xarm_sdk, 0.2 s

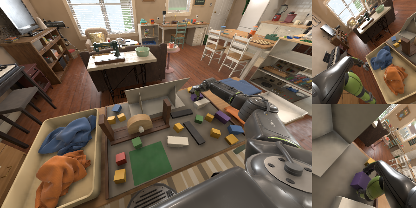R 594 -549 823, -2 -18 -98, 100 -7 -1, 40, tips 15 19 124, 24 74 125, 6 74 125, -10 41 57, -21 40 52. L 297 414 1196, 0 0 -100, -100 0 0, 96, tips 15 12 123, 23 -106 124, 6 -106 125, -10 -40 66, -21 -39 60. Base. Head -20 45. Camera 98 -28 1384, 66 -24 -71, -34 -94 0
right.set_servo_cartesian([594.3, -548.6, 823.3, -179.6, 10.2, 85.8])
right.set_gripper_position(354)
right.move_thumb(15.2, 18.9, 124.2)
right.move_index(23.6, 73.8, 125.2)
right.move_middle(6.4, 74.0, 125.4)
right.move_ring(-10.1, 41.1, 57.3)
right.move_little(-21.4, 40.3, 52.0)
left.set_servo_cartesian([296.7, 413.8, 1195.7, 179.9, 0.0, -90.1])
left.set_gripper_position(850)
left.move_thumb(15.1, 12.3, 123.0)
left.move_index(23.3, -105.5, 124.3)
left.move_middle(6.2, -106.2, 125.3)
left.move_ring(-9.7, -40.1, 66.2)
left.move_little(-21.0, -38.9, 60.0)
base.move(0.0, 0.0, 0.0)
head.move(-20.0, 45.0)

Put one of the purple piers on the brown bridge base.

right.set_servo_cartesian([588.4, -544.2, 856.5, -179.7, 10.2, 85.7])
right.set_gripper_position(226)
right.move_thumb(16.3, 36.4, 120.4)
right.move_index(22.7, 64.6, 123.4)
right.move_middle(6.1, 65.7, 123.2)
right.move_ring(-10.4, 41.2, 57.4)
right.move_little(-21.3, 40.9, 51.3)
left.set_servo_cartesian([296.6, 413.7, 1195.8, 179.9, -0.1, -90.1])
left.move_thumb(15.0, 12.0, 123.1)
left.move_index(22.6, -105.7, 124.2)
left.move_ring(-9.8, -40.4, 66.2)
left.move_little(-20.9, -38.9, 60.0)
base.move(0.0, 0.1, 0.0)
